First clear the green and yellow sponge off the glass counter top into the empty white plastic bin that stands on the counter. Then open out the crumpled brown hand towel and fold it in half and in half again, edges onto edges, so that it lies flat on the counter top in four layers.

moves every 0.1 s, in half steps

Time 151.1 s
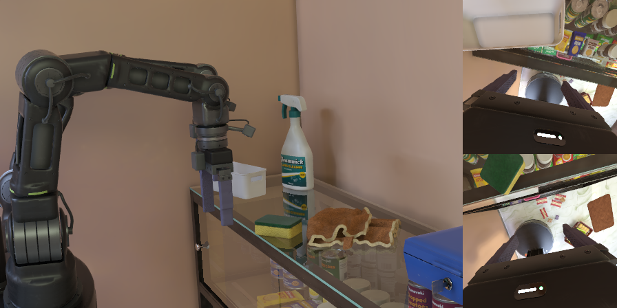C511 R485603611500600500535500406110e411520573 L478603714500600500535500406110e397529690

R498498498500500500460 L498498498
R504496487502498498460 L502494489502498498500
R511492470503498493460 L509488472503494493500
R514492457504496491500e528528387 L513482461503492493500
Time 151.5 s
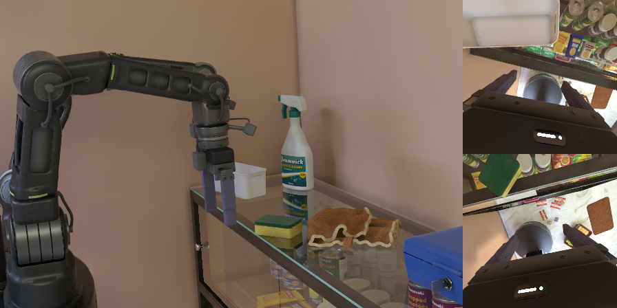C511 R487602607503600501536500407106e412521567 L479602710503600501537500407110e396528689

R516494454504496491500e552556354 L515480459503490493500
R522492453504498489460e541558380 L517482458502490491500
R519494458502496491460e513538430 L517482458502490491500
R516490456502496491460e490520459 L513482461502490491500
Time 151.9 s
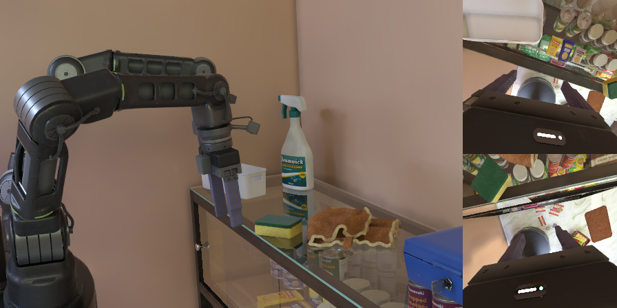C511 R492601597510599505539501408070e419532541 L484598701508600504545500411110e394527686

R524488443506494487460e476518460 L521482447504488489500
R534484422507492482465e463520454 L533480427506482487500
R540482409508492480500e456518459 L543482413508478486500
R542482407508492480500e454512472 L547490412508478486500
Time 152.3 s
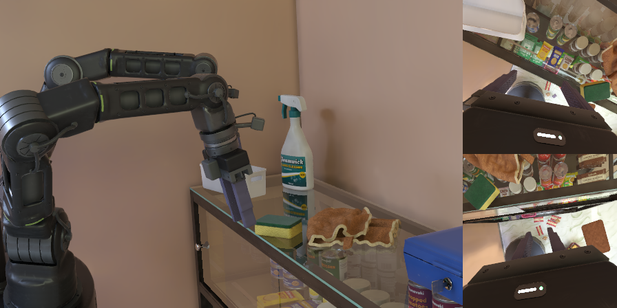C511 R501598579523597512544501410034e412536532 L492594684516598511557500418110e396526679

R534486422505492483500e465510478 L547496414508478488500
R524488445504494487500 L545502416506476489500
R514492467502498491500 L548508418506476489500
L546512418506478489500
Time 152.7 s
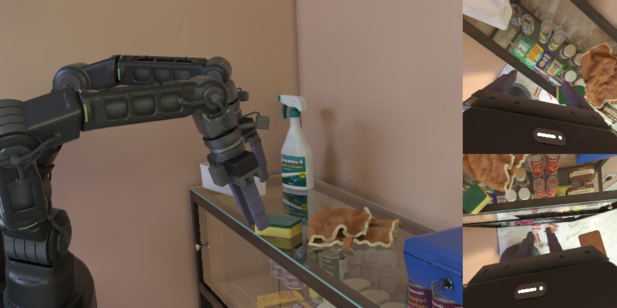C511 R506596568530594517547500412030e407539527 L504596665521596520571499430110e404531665

R498498500 L543516417506480487500
L541522417504480487500
L540530417503482485500
L536538422503484485500
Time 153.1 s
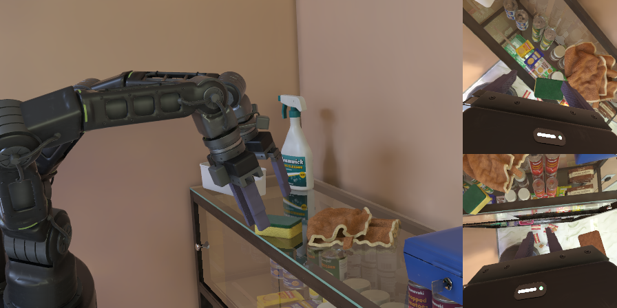C511 R506596568530594516547500412030e407539527 L514602646527592528581494441110e413540651

L527534436504488487500
L519526452502492489500
L511514473500496492500
L502504491
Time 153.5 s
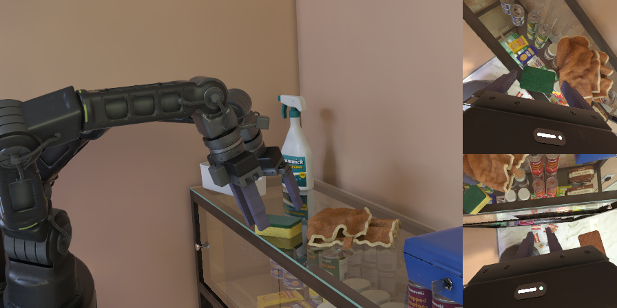C511 R506596568530594516547500412030e407539527 L518607637531590531584490446110e417548643

hold
L496498501498500500500
hold
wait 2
R496496503 L496498503
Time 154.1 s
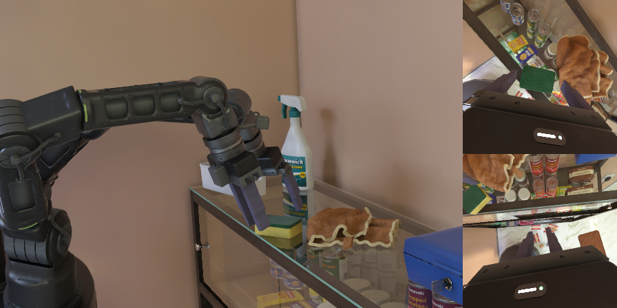C511 R506596568530594516547500412030e407539527 L518607637531590530584490446110e417548643

R494494503 L495496505
hold
hold
hold
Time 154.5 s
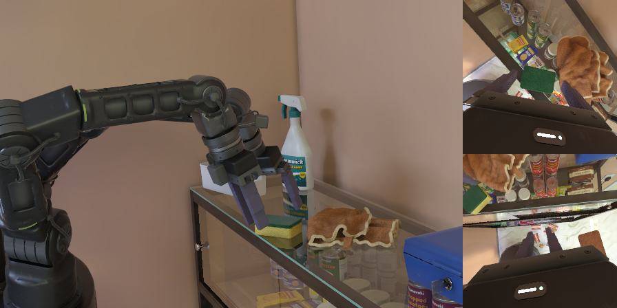C511 R506595568530594516547500412030e407539527 L518607637531590530584490446110e416547644

L498514500500500502500
L498528502503500504500
L498536502503500504500
L498536502501500504500
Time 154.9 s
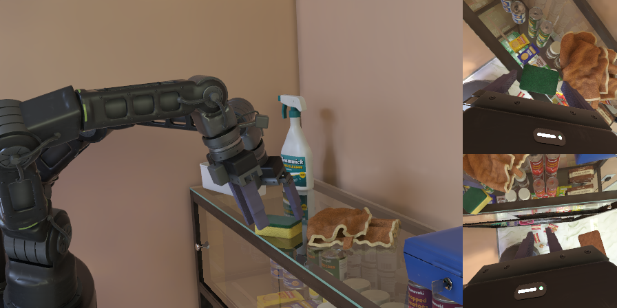C511 R506595568530594516547500412030e407539527 L518613637528591532584493446110e418549643

L496534503501500504500
L498528502501500504500
L498516500
L496504501
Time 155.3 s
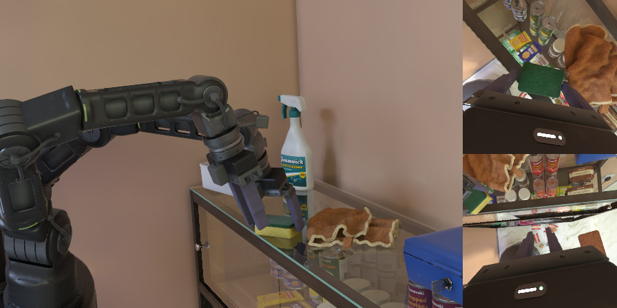C511 R506595568530594516547500412030e407539527 L518619638526591532584495446110e420552642

hold
L498498502500500500468
hold
hold
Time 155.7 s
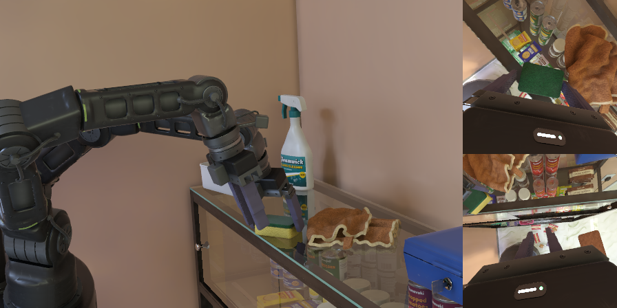C511 R506595568530594516547500412030e407539527 L518619638526591532584495446110e420552642

L496498501
hold
hold
hold
hold
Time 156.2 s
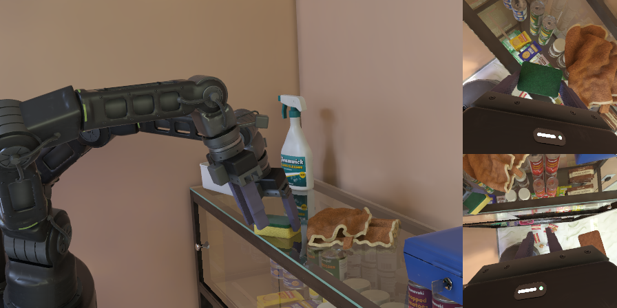C511 R506595568530594516547500412030e407539527 L518619638526591532584495446088e420552642

hold
hold
L496494503
L493474507500502498500
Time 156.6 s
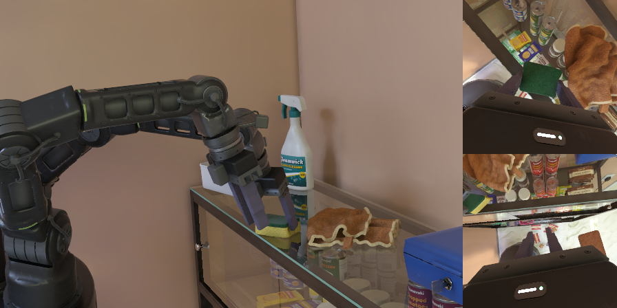C511 R506595568530594516547500412030e407539527 L518618638526591532584495446079e420552642

L488448514499502496500
L484424523499502494500
L482412532499504494500
L478418547497506496500
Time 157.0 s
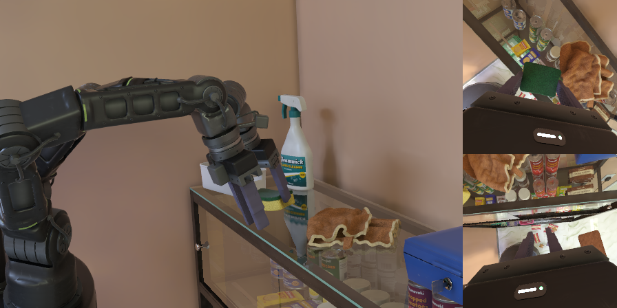C511 R506595568530594516547500412030e407539527 L515601643531590530582491443079e413543646

L476434566498506500500
L473460584500508502500
L473482595500508502500
L474490599501508504500
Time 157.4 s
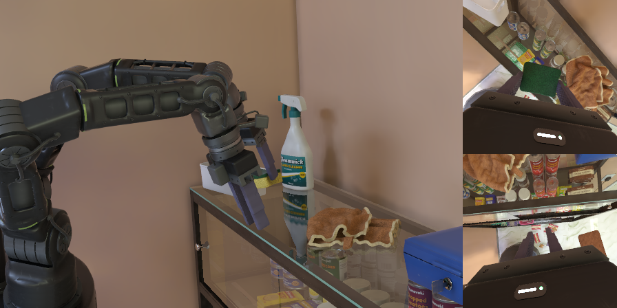C511 R506595568530594516547500412030e407539527 L510594659532591528579491439079e405533657

L472492601501510504500
L472494599499510504500
L474494599499508504500
L474494599501508504500
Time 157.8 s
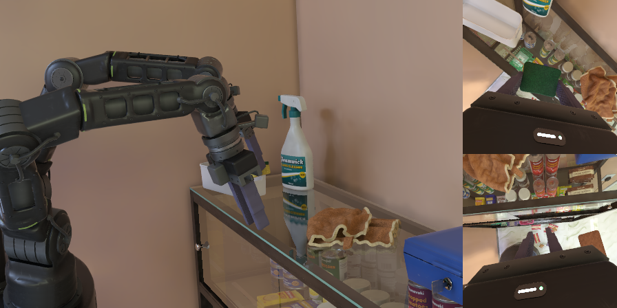C511 R506595568530594516547500412030e407539527 L503592684531592525574494433079e398527670

L474494599500508502500
L476494598500508502500
L478498600500508502500
L480502601500508502500
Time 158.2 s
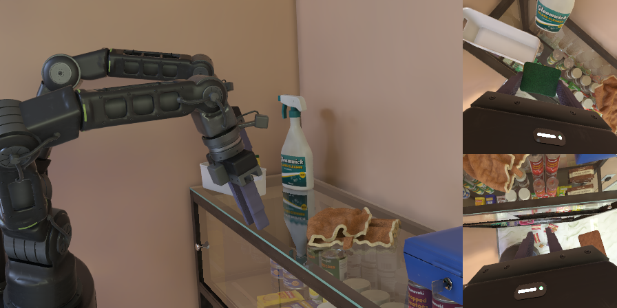C511 R506595568530594516547500412030e407539527 L498592706531592523569495428079e393525680

L482506601500508502500
L484506601498510502500
L484506599498510500500
L484506599500508500500
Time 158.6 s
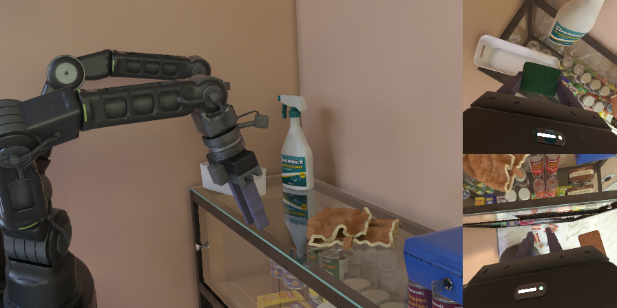C511 R506595568530594516547500412030e407539527 L494594729531593520564495423079e392527689

L483506595500508500500
L488506576500508500500e512512520
L490504555
L493500528500502500500
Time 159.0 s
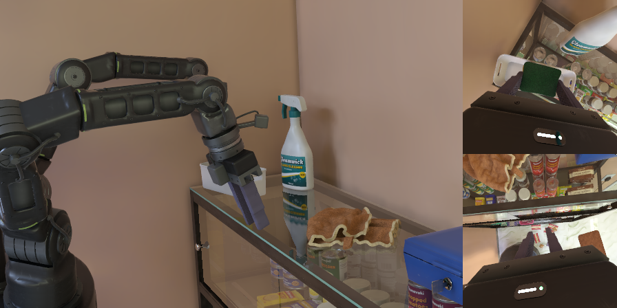C511 R506595568530594516547500412030e407539527 L492595744532593518560495420079e394529694

L496498509
hold
hold
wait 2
L498500498
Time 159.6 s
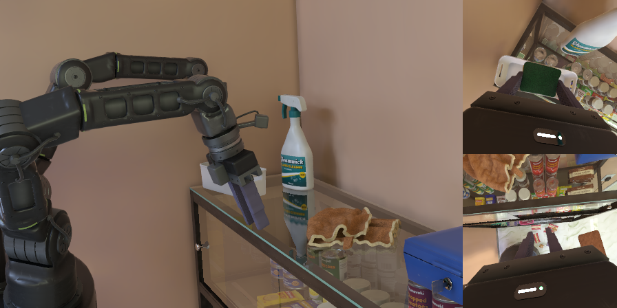C511 R506595568530594516547500412030e407539527 L492595744532593518560495420079e394529695

hold
hold
hold
R505498528502498498500 L498518500
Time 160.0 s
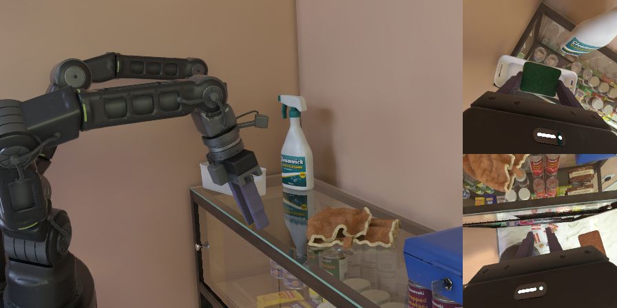C511 R506595569530594516547500412030e407539527 L492596744532593518560495420079e394529695

R513496559504494497500 L498538500
R519494582503494495500 L498548502
R524490597503492493500 L498552502
R525490603503492493500e533468557 L498552502
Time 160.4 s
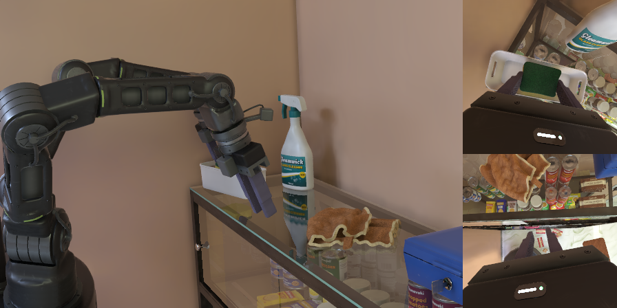C511 R511594588532593520552500415030e412534535 L492607744532593518560495420079e395530695

R526492605505492493500 L498550500
R525494603505490495500 L498546498
R525490599505492495500 L496538501500500500531
R532486598506492491500e498458653 L496522503
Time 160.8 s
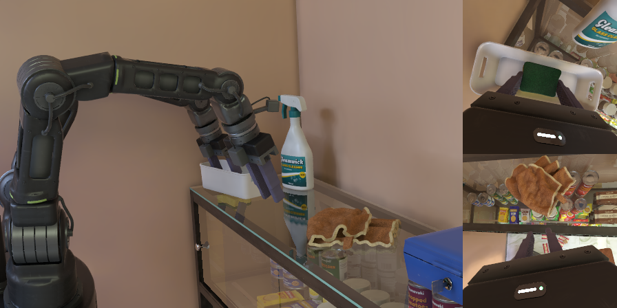C511 R516593611534591525557501418030e415523559 L492617744531593518560495420079e397531696

R544492596506492491500
R557504589505492493500
R566510583505490493500 L500498498
R575512574507490493500
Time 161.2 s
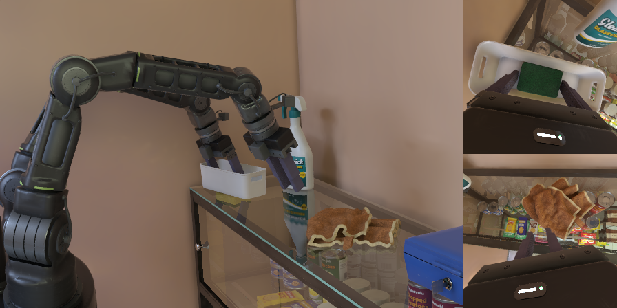C511 R528594629537588529562500422030e422523585 L492617744532593518560495420103e397531696

R581514564507490493500
R586518555505490493500
R589520551505492493500 L498494498
R591520550507492493500 L498474498
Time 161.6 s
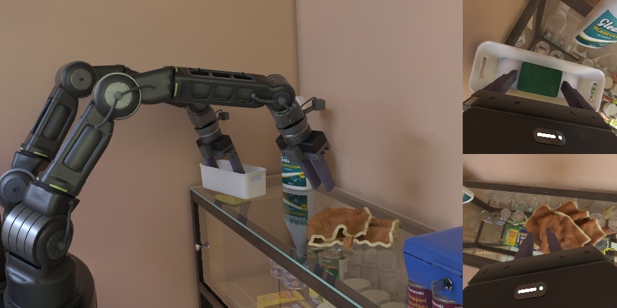C511 R549599644538586535568500427030e439533598 L492616744531593518560495420110e397531696

R588520549507492493500 L498446498
R574526539505494493500 L498422498
R557530532503496495500 L498406498
R543536524504498497500 L498416498
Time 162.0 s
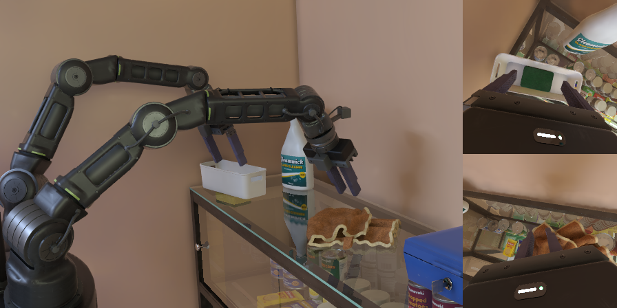C511 R564605654539584539571500430030e455550604 L492599744532593518560495420110e394529695

R534542520 L498438498
R528542517 L498466498
R523536514
R514520508
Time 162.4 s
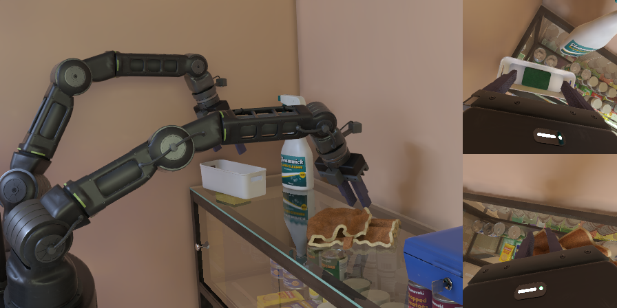C511 R570614657539583539571500430030e462563605 L492593744532593518560495420110e394529695

hold
L498498498
hold
hold
R498500498
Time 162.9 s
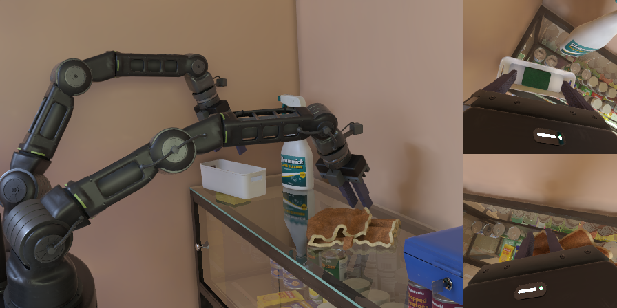C511 R570614658539583540571500430030e463564605 L492593744531593518560495420110e394529695

hold
R497502496
R497500494
hold
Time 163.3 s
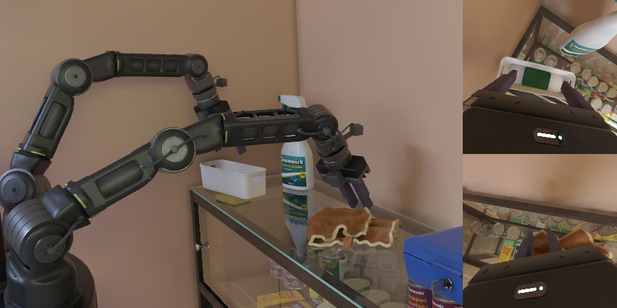C511 R570615657539583540571500430030e463564605 L492593744531593518560495420110e394529695

R496498499
hold
R498506498
R498520498
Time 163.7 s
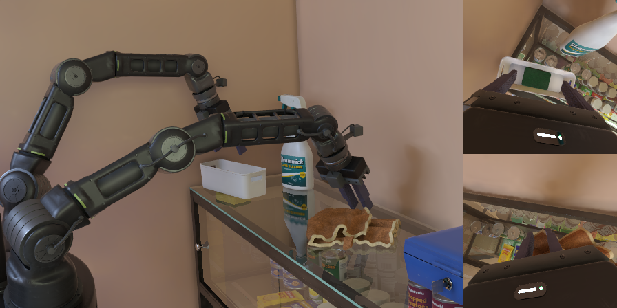C511 R570616657539583540571500430030e463564605 L492593744531593518560495420110e394529695

R496528499500500498500
R496524501
R498516498
R497512496
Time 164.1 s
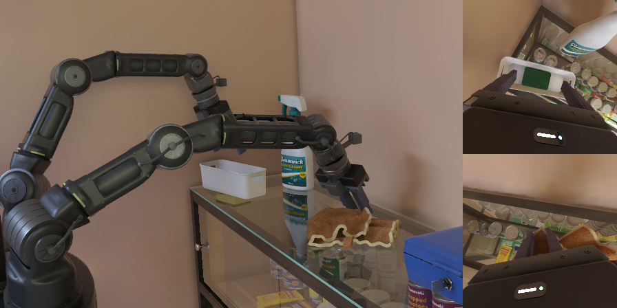C511 R570620658540582540571499430030e462562606 L492592744532593518560495420110e394529695

R497512496500500502496
hold
R498510498
R498510498498500502496
